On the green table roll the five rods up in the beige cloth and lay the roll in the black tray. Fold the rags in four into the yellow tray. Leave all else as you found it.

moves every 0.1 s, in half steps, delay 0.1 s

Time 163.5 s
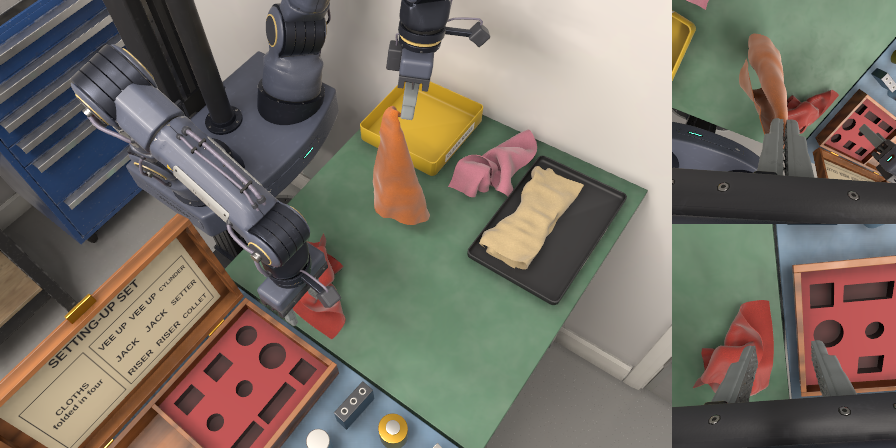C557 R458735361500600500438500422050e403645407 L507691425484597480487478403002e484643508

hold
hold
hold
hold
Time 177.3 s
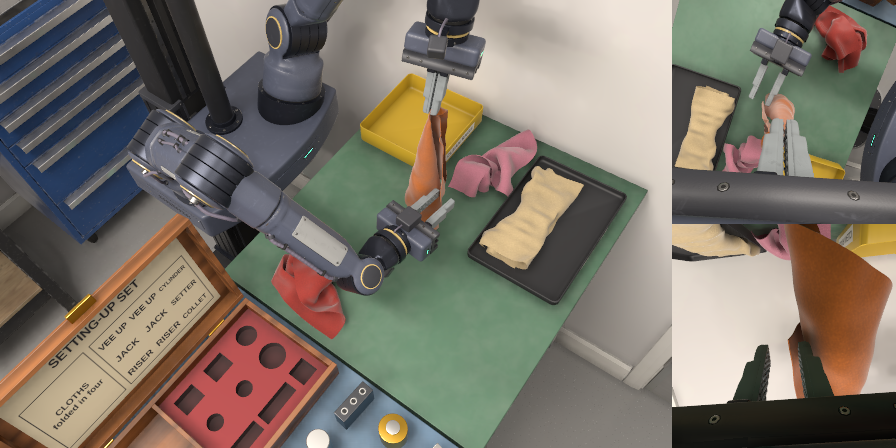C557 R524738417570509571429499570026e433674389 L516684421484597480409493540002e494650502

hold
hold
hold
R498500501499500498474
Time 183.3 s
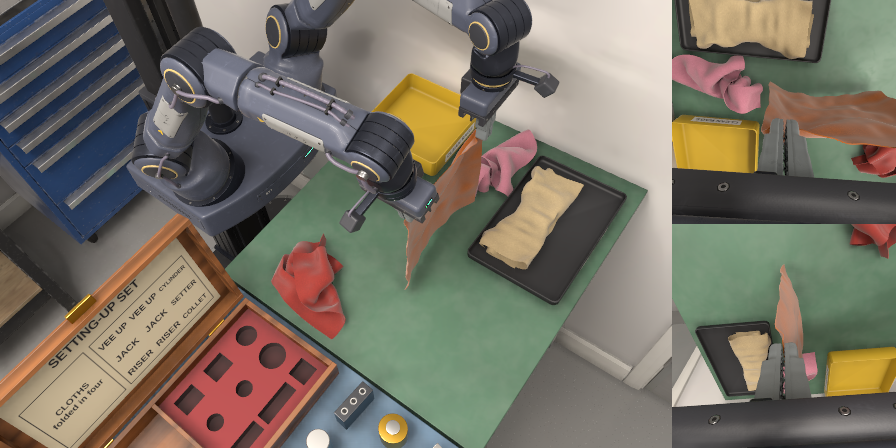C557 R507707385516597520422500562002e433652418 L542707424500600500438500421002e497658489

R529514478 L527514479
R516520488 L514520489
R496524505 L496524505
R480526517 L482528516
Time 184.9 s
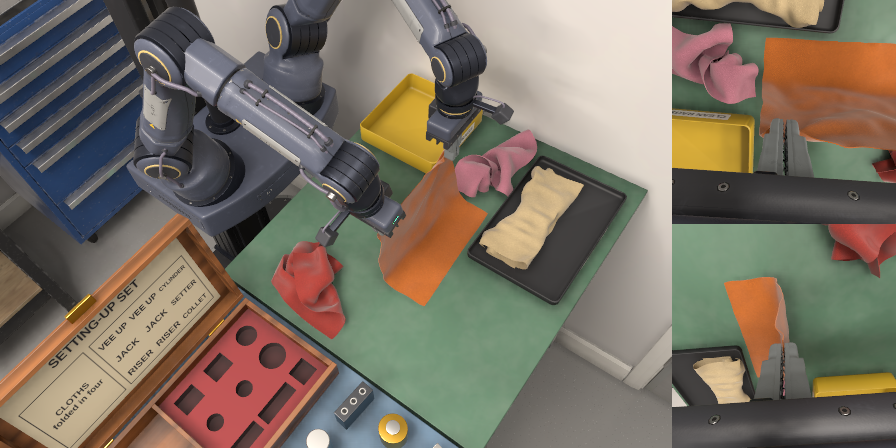C557 R492731396516597520422500562002e422645424 L527731436501600500438501421002e494650503

R469534526 L469536526
R469536526 L469536526
R470536523 L468534524
R471536522 L470536523
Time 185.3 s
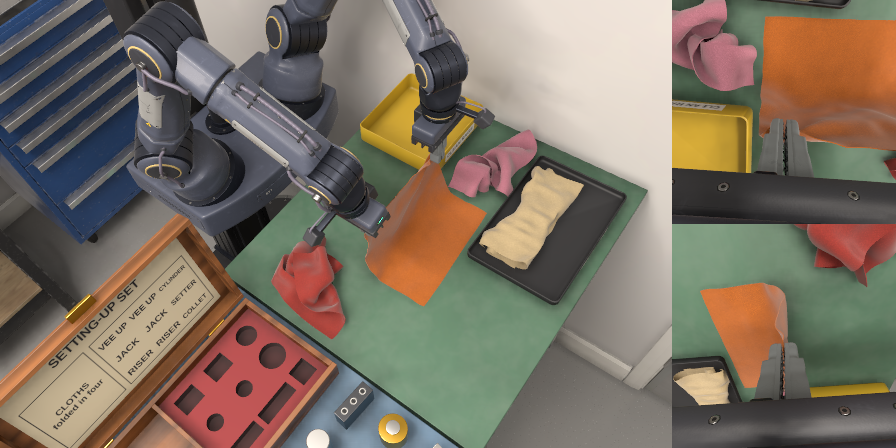C557 R486739401516597520422500562002e419643425 L521739441501600500438501421002e492648506

R471536522 L471536522
R475534520 L475534520
R480526517 L482526516
R486516511 L487518510
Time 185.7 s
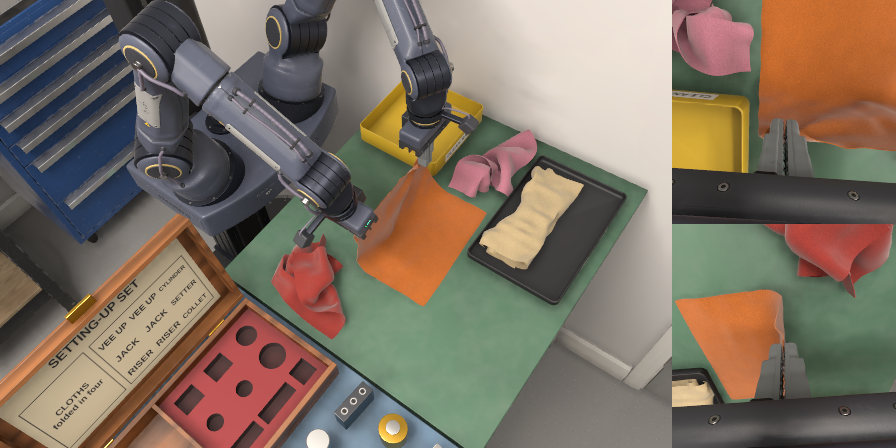C557 R481746405516597520422500562002e417642425 L516746445501600500438501421002e491647507

R491506505 L493506504
R497502502 L495502503
hold
hold
hold
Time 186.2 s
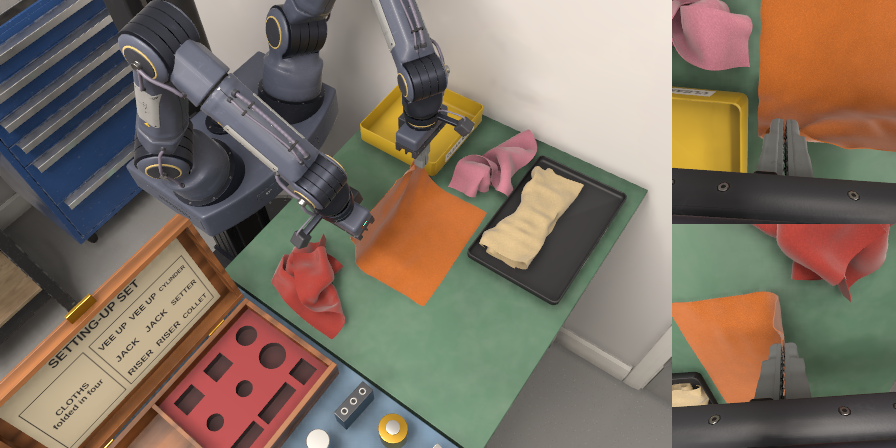C557 R480748406516597520422500562002e417642425 L515748446501600500438500421002e491647507

hold
R505498497 L503498498
R511498491 L509498492
R522498482 L521498485
R530498477 L529498478
R536498474 L532498476
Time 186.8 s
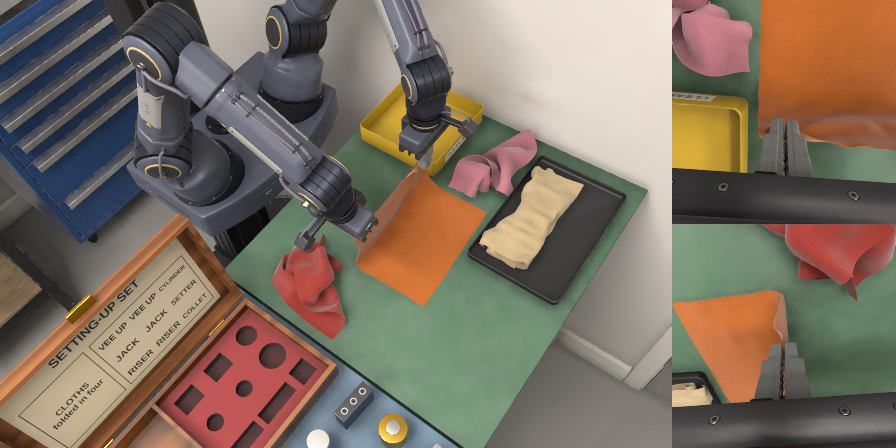C557 R482748404516597520422500562002e419643424 L517748444500600500438500421002e492648506

R539500472 L534500475
R536506471 L532504476
R536510474 L532510476
R532514476 L530516477
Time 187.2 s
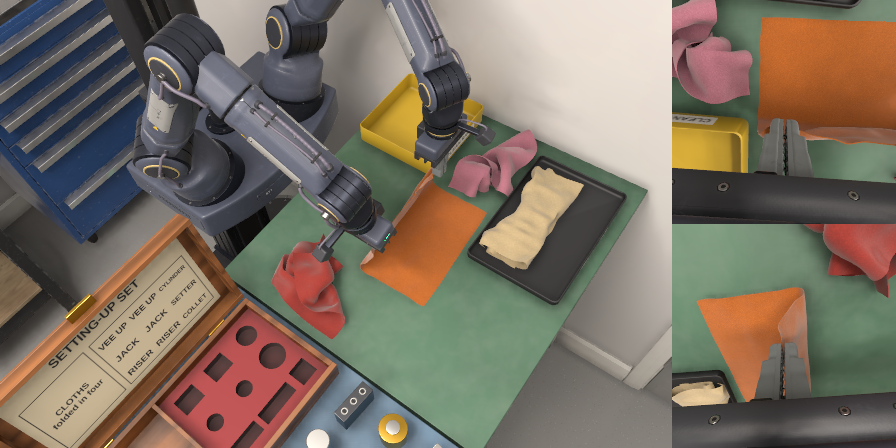C557 R491749398516597520422500562002e428649421 L525749438500600500438500421002e497652500

R532518476 L529518478
R532520476 L527520479
R531520474 L527520479
R529518478 L526520482
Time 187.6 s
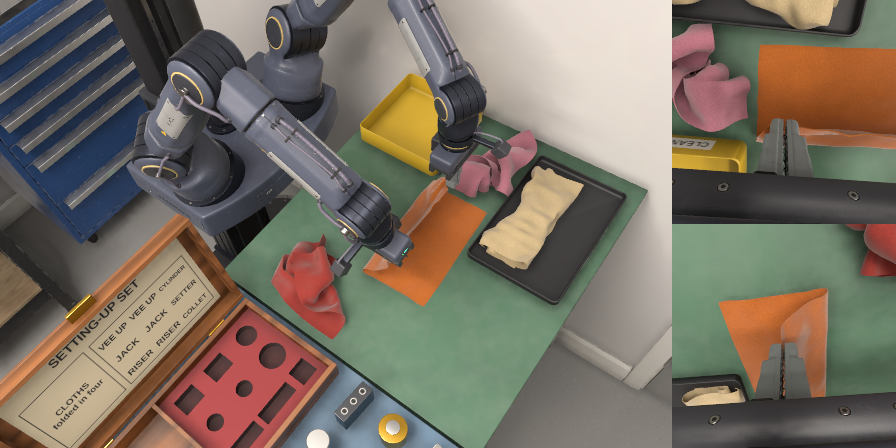C557 R498753392516597520422500562002e435654418 L531753433500600500438501421002e500657494

R527520479 L525520483
R525522483 L523520484
R522524482 L520522483
R521524485 L518522487
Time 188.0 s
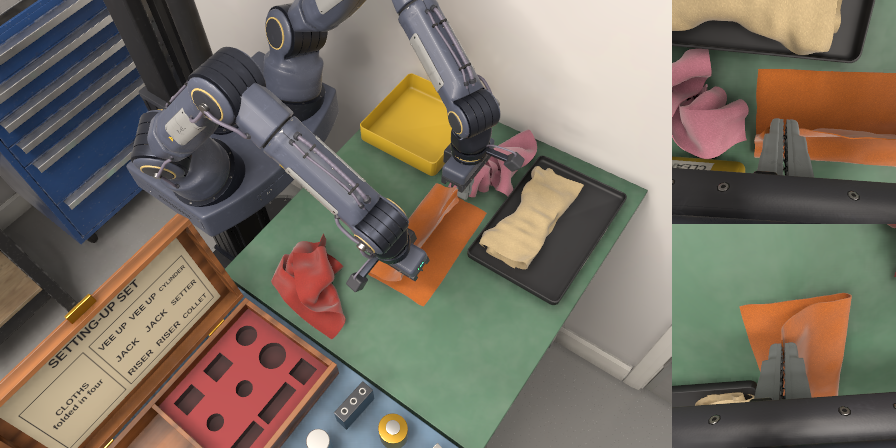C557 R503757388516597520422500562002e439659416 L536757430500600500438500421002e503661491

R520526483 L518524487
R520526486 L518524487
R518524487 L515524486
R516522488 L514522489
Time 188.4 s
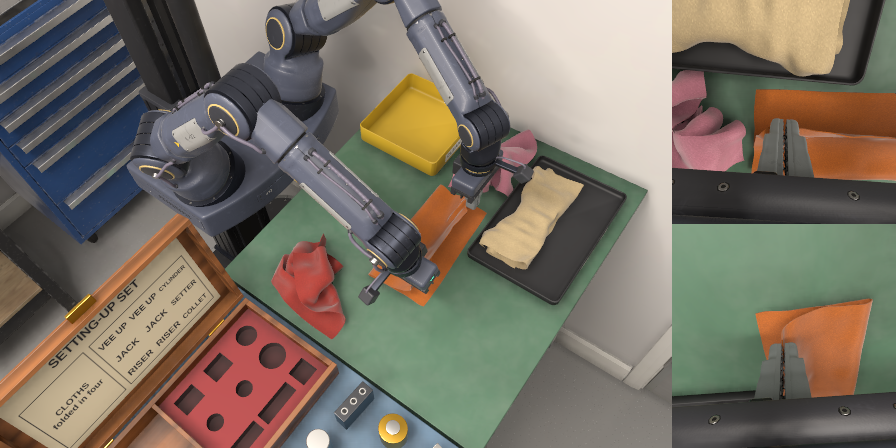C557 R508762385516597520422500562002e444664413 L540762427500600500438500421002e505666487

R514522489 L511520491
R511522491 L510518494
R509520492 L508518493
R508516493 L509516495
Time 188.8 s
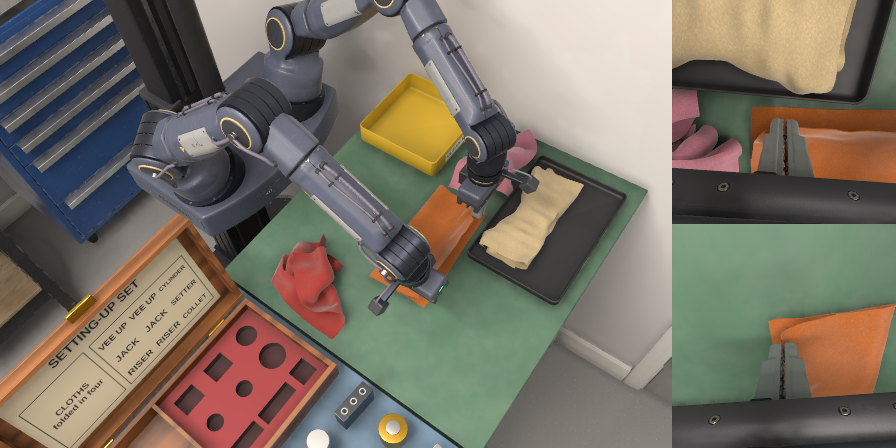C557 R511768382516597520422500562002e448670411 L543767424500600500438500421002e508671484

R506514494 L504514495
R504512495 L503510498
R503508498 L502506499
L500502500
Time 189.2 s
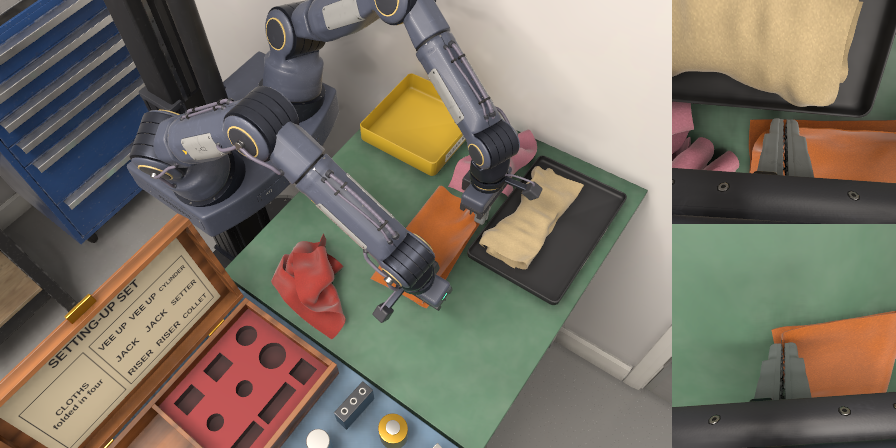C557 R513771381516597520422500562002e449673409 L544770423500600500438500421002e508673482

hold
hold
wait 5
R498498501500500500510 L498500501500500500510
R498498501500500500507 L498500501500500500508
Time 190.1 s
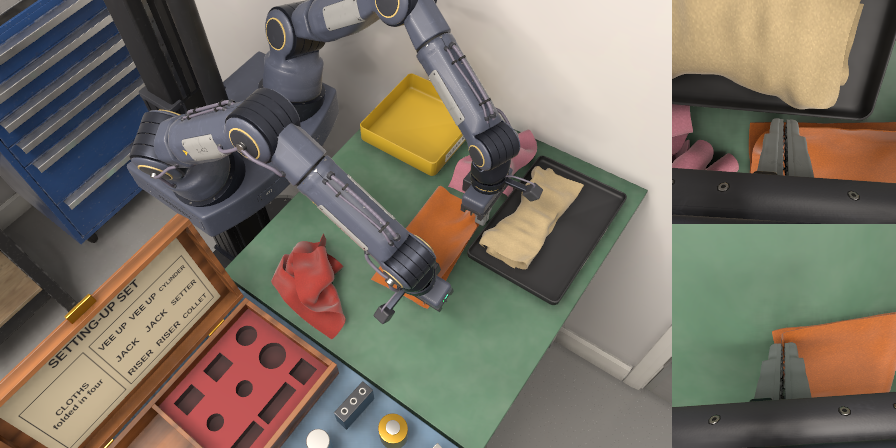C557 R513771381516597520422500562002e450673409 L544770423500600500438500421002e508673482

hold
hold
R498498501500500500504 L498498501500500500504
L498496501
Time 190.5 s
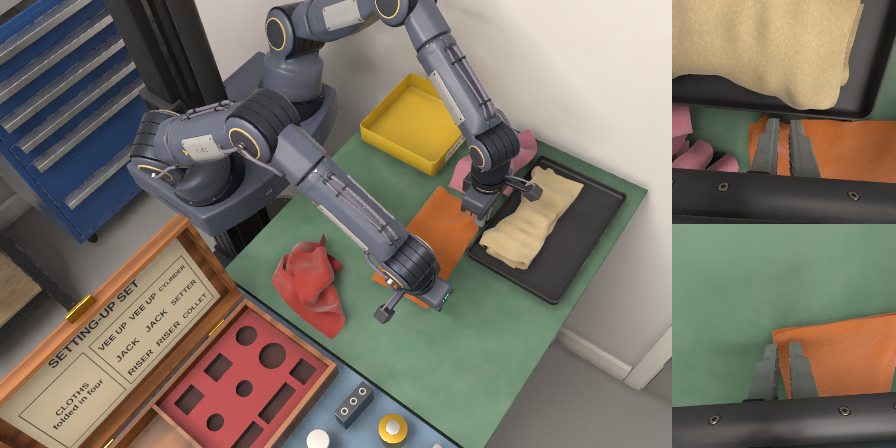C557 R513771381516597520422500562008e450673409 L545770423500600500438500421009e509673482

R497496499 L497494499
R496488498 L496488500
R495478496 L496480500
R496468493 L496470500
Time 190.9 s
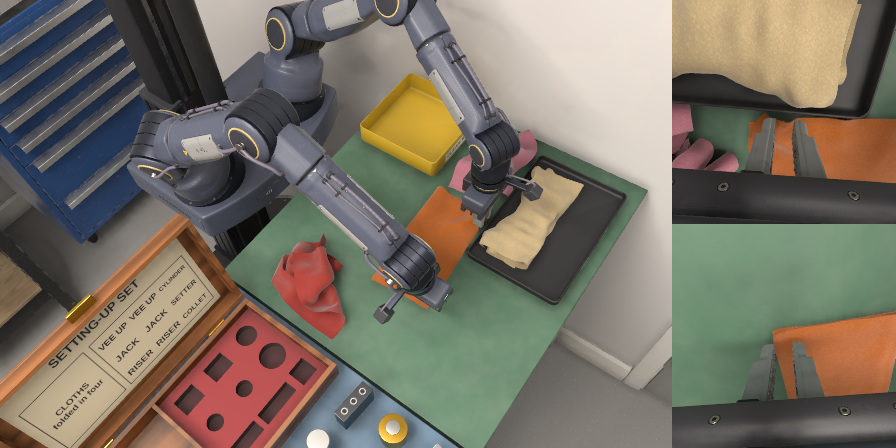C557 R513769380516597520422500562016e449672409 L544768423500600500438501421016e508672483

R494462490 L493466497500500500504
R486460485498498501500 L484470489
R475458482497494502506 L470478478500500500504
R460458480495488503500 L456486466500498500500
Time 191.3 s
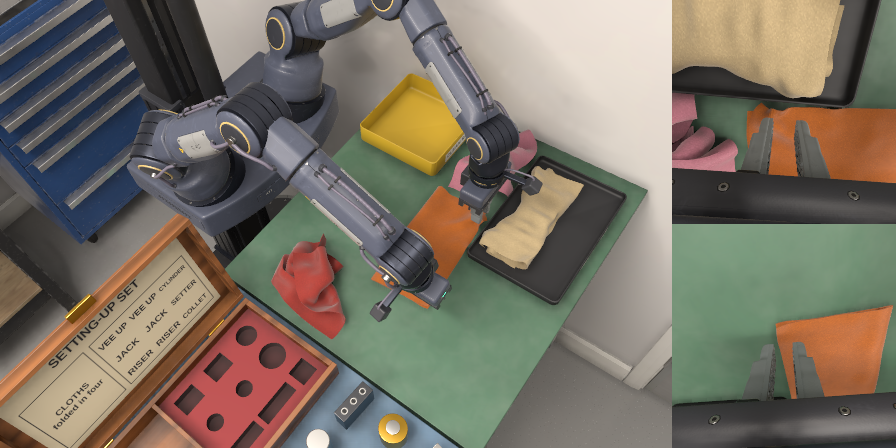C557 R511762378516597520421500562016e447670409 L542763421500600500438500421024e507670483

R445460475492484502510 L446492458500498500503
R433460470490480503500 L439498453500498500500
R429460468490478503504 L438500451500498500504
R425460468490476506500 L437498449
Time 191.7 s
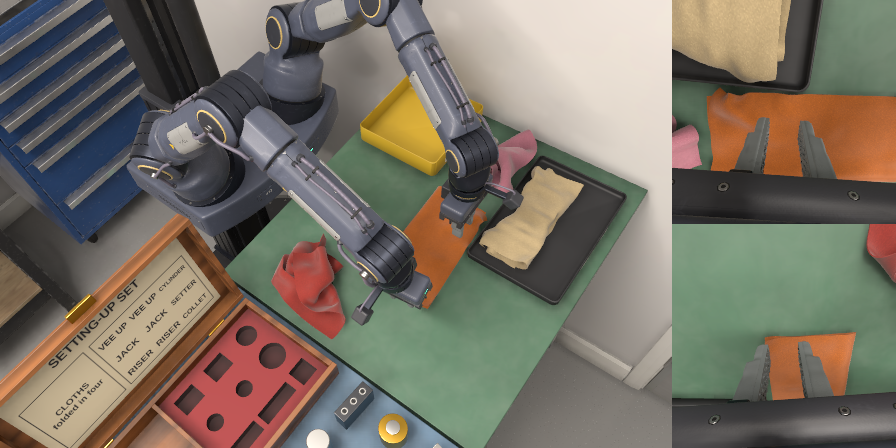C557 R500754372512598516414502552030e440663409 L531762413500600501439501421031e502670478

R425462468490476506504 L438498451498498501504
R428460469490478506500 L438498451
R427460467489478504504 L438498451500498500503
R425460468489478504500 L437500449500498500500
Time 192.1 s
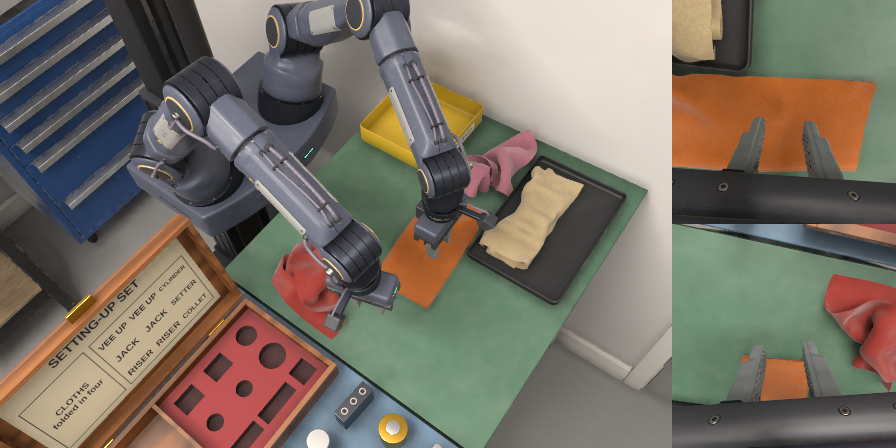C557 R483745365505599509406502535038e429654410 L517762401500600500440500420038e494672469

R425460468489476504500 L437500449499498498500
R430462470490478506500e465478507 L443498455499498498500
R435464474491480505504 L447498459500498500504
R451472481493484504500 L460498468
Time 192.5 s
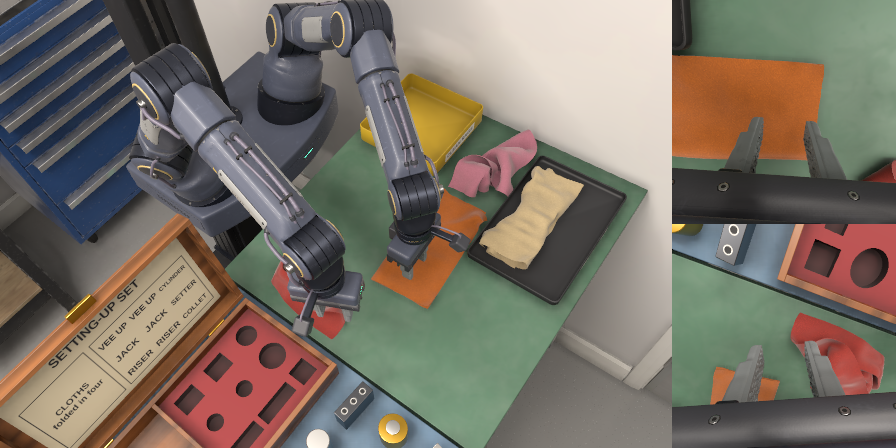C557 R470739359502600503402501521042e421649411 L506762392501600500442501419042e489674464

R467482487495490503500 L474500481498498501500
R485490495497494502500 L486500492
R496494500 L496498500
hold
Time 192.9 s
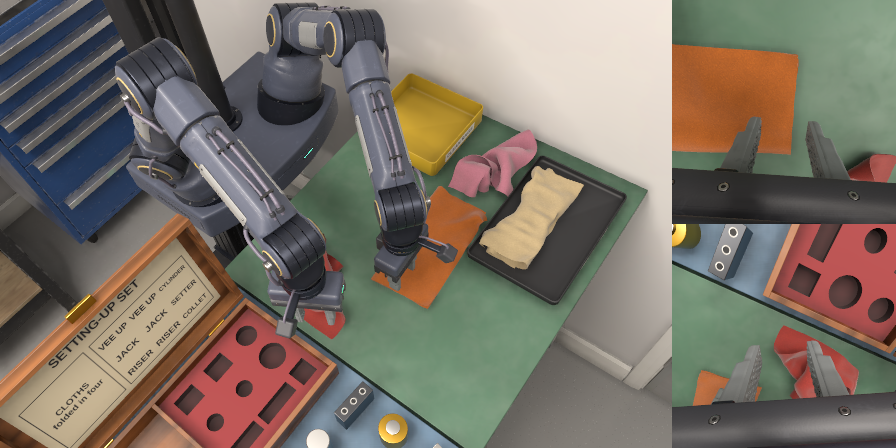C557 R464736356500600500401500515042e417647411 L502762388500600500442500418042e486676460

R499498503
hold
hold
R500498504
L502498503
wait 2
